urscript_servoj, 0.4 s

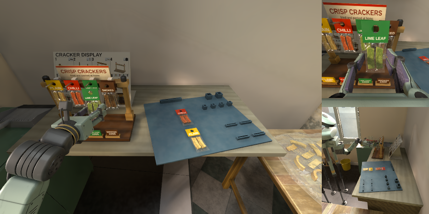R joints -87 58 59 142 118 62 -22, 704 68 180, 91 -34 -23, -34 -94 3, 57. Torso joints 606. Base. Head -20 36. Camera 238 -30 491, 76 -28 -59, -34 -94 0
servoj([-1.5163, 1.0063, 1.0251, 2.4710, 2.0526, 1.0745, -0.3898])
rq_move(135)
set_torso([0.606])
set_base([0.000, 0.000, 0.0000])
set_head([-0.3491, 0.6282])

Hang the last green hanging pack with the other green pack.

servoj([-1.5215, 0.8340, 1.0993, 2.3633, 2.1250, 0.8153, -0.1476])
rq_move(137)
set_head([-0.3515, 0.6282])
